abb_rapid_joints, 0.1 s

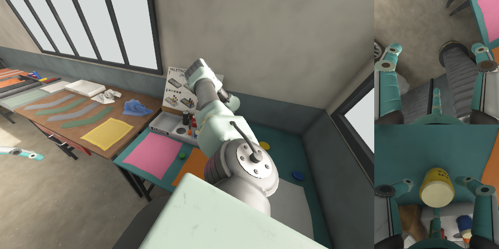R joints 105 49 123 90 63 54 -22, 151 -685 63, 0 0 -100, 55 83 0, 85, tips 0 -50 146, 43 25 147, -44 25 146. L joints 106 14 -92 75 -115 118 -68, 550 46 348, 0 0 -100, 0 -100 0, 142, tips 0 82 147, 71 -41 147, -71 -41 147. Torso joints 443. Base. Head -60 42. Camera 68 -76 665, 37 -64 -67, -87 -50 0
T_ROB_R: MoveAbsJ [104.8,48.7,123.0,90.4,62.9,54.2,-22.0], vmax, fine, tool0;
T_ROB_R: g_MoveTo 84.8;
T_ROB_R: Set_thumb [0.0,-50.5,146.4];
T_ROB_R: Set_index [43.3,25.2,146.5];
T_ROB_R: Set_middle [-43.6,25.5,146.2];
T_ROB_L: MoveAbsJ [106.3,14.1,-91.7,75.0,-115.3,118.3,-68.4], vmax, fine, tool0;
T_ROB_L: g_MoveTo 142.1;
T_ROB_L: Set_thumb [0.0,82.0,146.6];
T_ROB_L: Set_index [71.1,-41.0,146.5];
T_ROB_L: Set_middle [-71.1,-41.0,146.5];
Set_torso [442.5];
Set_base [0.0,0.0,0.0];
Set_head [-60.0,41.9];

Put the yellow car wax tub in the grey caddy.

T_ROB_R: MoveAbsJ [104.7,48.7,123.1,90.4,63.0,54.2,-22.0], vmax, fine, tool0;
T_ROB_R: g_MoveTo 78.6;
T_ROB_R: Set_thumb [0.0,-45.5,146.4];
T_ROB_R: Set_index [39.3,23.2,146.5];
T_ROB_R: Set_middle [-39.6,23.5,146.2];
Set_base [0.0,0.1,0.0];
